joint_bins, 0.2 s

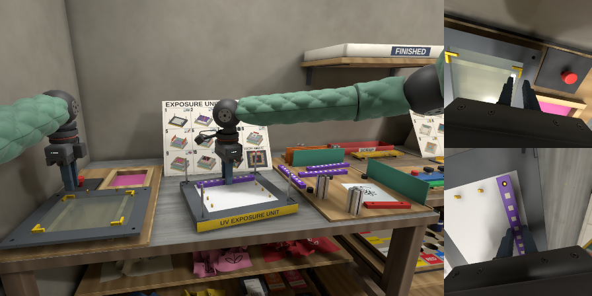R joints 50 41 -68 90 60 -84 -30, 792 -249 45, 0 0 -100, 97 -26 0, 19. L joints 47 15 -40 64 37 -96 92, 948 162 74, 0 1 -100, 91 -41 0, 20. Torso joints 828. Base. Camera 213 161 353, 80 -54 -28, -56 -83 0

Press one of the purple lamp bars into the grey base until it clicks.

127 127 128 125 127 130 127 1 128 128 128 127 128 128 128 47 128 128 128 128
